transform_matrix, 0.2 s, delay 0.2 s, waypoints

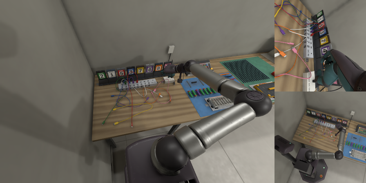R 605 -222 130, 35 -14 -93, 56 82 9, 13, tips 17 27 106, 18 67 107, 7 43 74, -10 40 66, -21 39 60. Base. Camera 15 137 761, 60 -12 -79, -19 -98 0
matrix: -0.749 0.565 0.345 0.605 0.555 0.820 -0.137 -0.222 -0.361 0.089 -0.928 0.130; gripper: 0.013; thumb: 0.017 0.027 0.106; index: 0.018 0.067 0.107; middle: 0.007 0.043 0.074; ring: -0.010 0.040 0.066; little: -0.021 0.039 0.060
base: 0.000 0.000 0.000

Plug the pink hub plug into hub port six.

matrix: -0.667 0.739 0.089 0.594 0.742 0.671 -0.012 -0.192 -0.068 0.058 -0.996 0.117; gripper: 0.014; index: 0.018 0.067 0.108; middle: 0.007 0.044 0.074
base: -0.001 0.000 0.000
